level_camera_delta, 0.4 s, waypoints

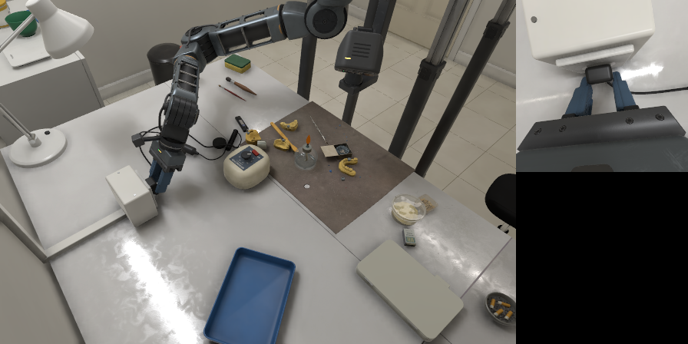R -279 732 609, -40 86 -32, -62 0 78, 35. Camera 782, 0 75 66, 100 0 0

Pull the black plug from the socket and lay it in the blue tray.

R530497524500498500465
